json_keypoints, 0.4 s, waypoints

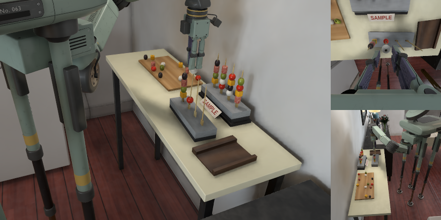R 532 -213 223, 0 0 -100, -51 -86 0, 30. Base. Camera -249 -710 598, 67 52 -53, 63 -78 4
{"arm": {"points": [531.4, -212.6, 343.4, 544.7, -191.2, 223.5, 519.0, -234.2, 223.4]}, "base": [0.0, 0.0, 0.000]}

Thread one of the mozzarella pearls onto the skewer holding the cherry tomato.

{"arm": {"points": [531.3, -212.4, 343.8, 539.2, -200.8, 223.8, 524.6, -224.7, 223.8]}, "base": [0.2, 0.4, 0.000]}
